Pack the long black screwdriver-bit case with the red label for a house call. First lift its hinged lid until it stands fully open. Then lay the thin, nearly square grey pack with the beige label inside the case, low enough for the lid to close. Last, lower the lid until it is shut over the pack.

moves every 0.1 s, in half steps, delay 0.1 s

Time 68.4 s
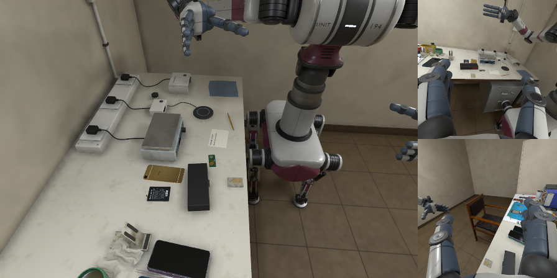C545 R504559394540507409408501460126t500425645i523574647m500574647r477574647e482586521 L622601360405509530528488595126t500576645i523426647m500426647r477426647e710550399

hold
R501502498500500503500
R501512493501498511500
R501528486501496527500
R502548476503494547500
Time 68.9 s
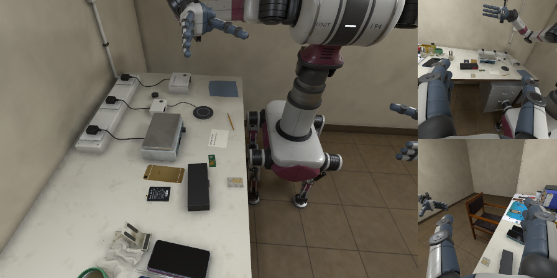C545 R504561393540510409409496459126t500425645i523574647m500574647r477574647e481586520 L622601360405509530528488595126t500576645i523426647m500426647r477426647e710550399

R505570468505490563500
R502588463505484579500e480462468
R498604462506476593500
R495616462507466604500
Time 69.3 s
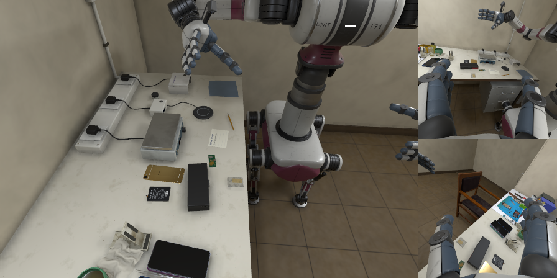C545 R505578387538533414427454450126t500425645i523574647m500574647r477574647e478580515 L622601360405509530528488595126t500576645i523426647m500426647r477426647e710550399

R489626466508456613500
R486632470511446615500
R482634475513438617500
R480630481515430614500
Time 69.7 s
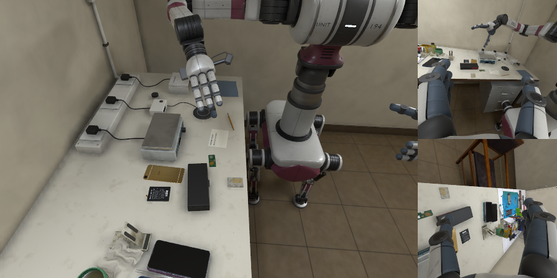C545 R502606380525565429503426433126t500425645i523574647m500574647r477574647e474574502 L622601360405510530528488595126t500576645i523426647m500426647r477426647e710550399

R477622484519426609500
R477610487521424600500
R480598489522424590500
R485586490521428579500e506508435
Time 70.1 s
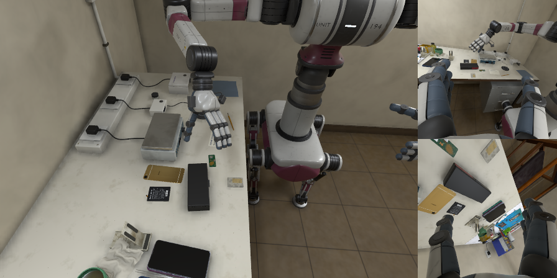C545 R497632377500585447582469452126t500425645i523574647m500574647r477574647e472570485 L622601360405510530528488595126t500576645i523426647m500426647r477426647e710550399

R489570491519436568500e507516441
R492558494520446555500e508516449
R495540493514458543500
R498528496510470529500
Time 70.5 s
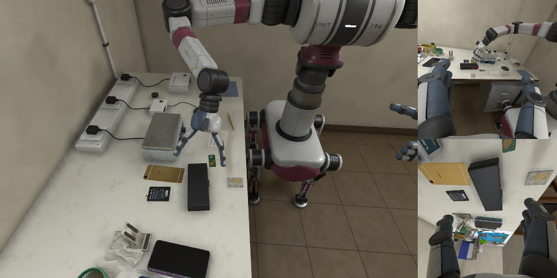C545 R494646375482588455598517494126t500425645i523574647m500574647r477574647e474572472 L622601360405510530528488595126t500576645i523426647m500426647r477426647e710550399

R498516496506484515500
R498506499
hold
R500498503500500500500
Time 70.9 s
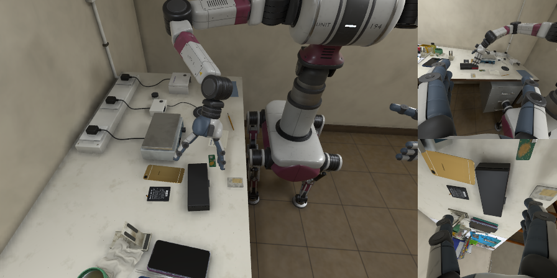C545 R494649374478587456596527505126t500425645i523574647m500574647r477574647e474573468 L622601360405509530528488595126t500576645i523426647m500426647r477426647e710550399

R500500500
Rt500505500i500495500m500495500r500495500
R500506497505502497500t500512500i500488500m500488500r500488500
R500512497511502493500t500511500i500489500m500489500r500489500
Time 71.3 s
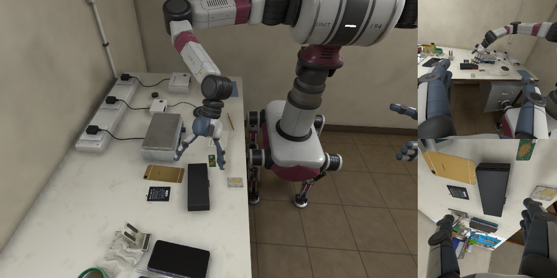C545 R494649375478587457596527506125t500428645i523570647m500570647r477570647e474573468 L622601360405509530528488595126t500576645i523426647m500426647r477426647e710550399

R497518495519502490500t500509499i500490499m500490499r500490499
R495524493524504486500t500507499i500489499m500489499r500489499
R495528491528504484500t500506500i500491500m500491500r500491500
R496530489531504484500t500506500
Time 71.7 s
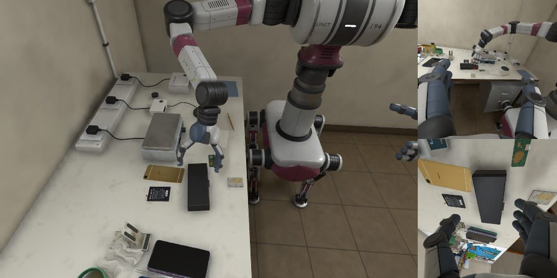C545 R493654374485594471598518507098t500439645i523555646m500555646r477555646e476573463 L622601360405510530528488595126t500576645i523426647m500426647r477426647e710550399

R496532489532504483500t500507500
R496534492531504484500t500505501i500495500m500495500r500495500e524518442
R496542492529504487500t500500499i500499500m500499500r500499500e528526443
R498548493526504490500t500501500i500499500m500499500r500499500
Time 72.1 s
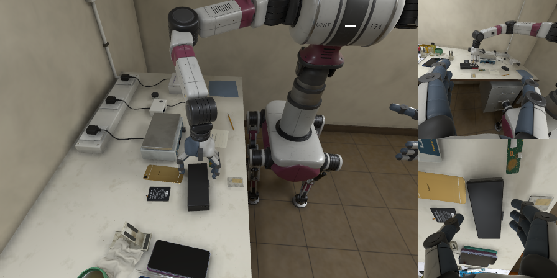C545 R492663372497600496600503506087t500445646i523550647m500550647r477550647e482577448 L622601360405510530528488595126t500576645i523426647m500426647r477426647e710550399

R501546496519502495500t500514500i500494500m500494500r500494500
R500538500511500499500t500503500i500501500m500501500r500501500
R500522500504500501500
hold
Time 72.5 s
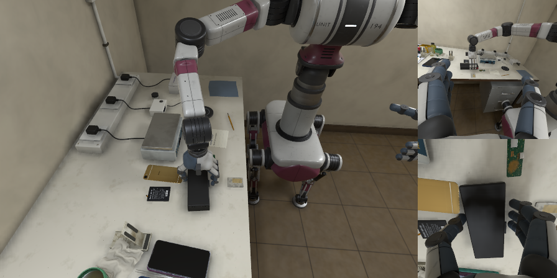C545 R492670372500600506600500506080t500451646i523548647m500548647r477548647e486580441 L622602360405509530528488595126t500576645i523426647m500426647r477426647e710550399

R500500500
hold
Rt500504500i500495500m500495500r500495500
Rt500511500i500488500m500488500r500489500
Rr500489500
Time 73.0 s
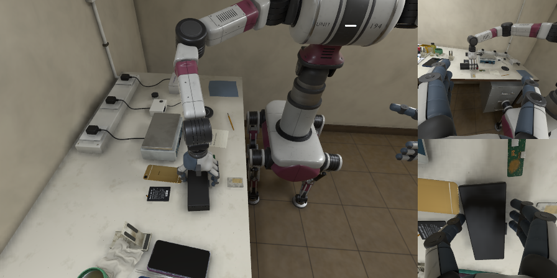C545 R492671372499600506600500505076t500452645i523546647m500546647r477546647e486580440 L622601360405509530528488595126t500576645i523426647m500426647r477426647e710550399

Rt500508500i500489500m500489500r500489500
Rt500498500i500501500m500501500r500501500
Rt500512498i500495499m500495499r500496499
Rt500526495i500489498m500490498r500490498
Rt500530494i500486498m500486498r500486498
Rt500531493i500481497m500481497r500481497
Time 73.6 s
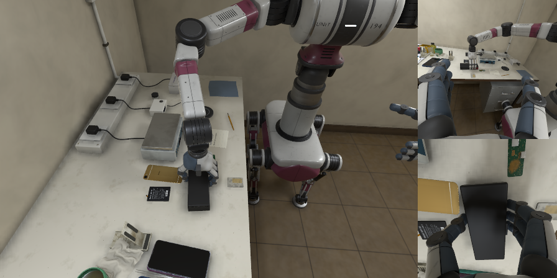C545 R492671372499600506600500505065t500457645i523540646m500540646r477540646e486580441 L622601360405509530528488595126t500576645i523426647m500426647r477426647e710550399

R500500500496500499500t500533492i500479497m500479497r500479497
R499500502487500500500
R499498504477500499500i500480497r500480497
R498500506470500499500
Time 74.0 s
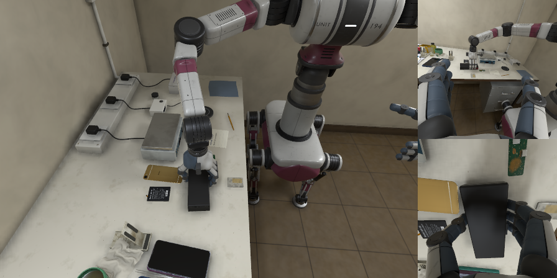C545 R492671372499600500600501505064t500457645i523539646m500539646r477539647e485580443 L622601360405509530529488595126t500576645i523426647m500426647r477426647e710550399

R498500506466500498500
R499502504463500498500
R499504504461500497500
R499506504461500497500
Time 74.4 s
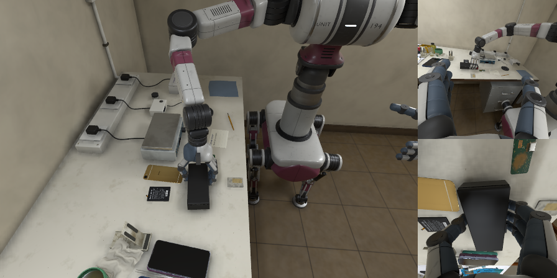C545 R492670372500597476600501505064t500457645i523539646m500539646r477539647e479578454 L622601360405509530529488595126t500576645i523426647m500426647r477426647e710550399

R499504504463500498500
R501502506466500498500
R500502503473500498500
R500504503481498498500
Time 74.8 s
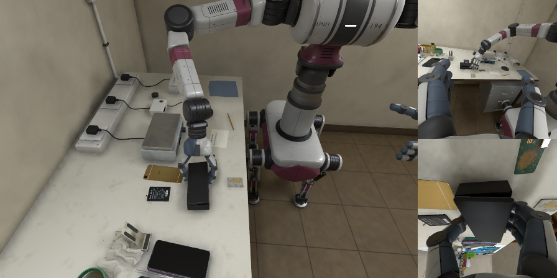C545 R492670373502589454600500505064t500457645i523539646m500539647r477535647e475578465 L622601360405509530529488595126t500576645i523426647m500426647r477426647e710550399

R499502502490498500500t500534491m500479496r500489498
hold
hold
Rt500505500i500511500m500511500r500499500
